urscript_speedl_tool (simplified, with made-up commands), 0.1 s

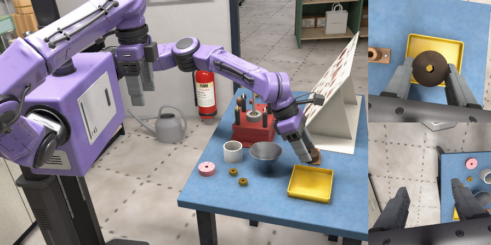R -132 342 750, 0 100 0, 22 0 98, 66. L 273 603 824, 40 89 -20, -43 -1 -90, 50. Base. Camera 710, -6 50 87, 99 11 0

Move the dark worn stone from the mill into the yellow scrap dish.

right: speedl(in_tool([0.000, 0.000, 0.000, 0.00, 0.00, 0.00]), a=5)
right: rq_move(77)
left: speedl(in_tool([-0.040, 0.012, 0.111, -0.18, -0.03, 0.21]), a=5)
left: rq_move(148)
set_base([0.000, 0.000, 0.00])
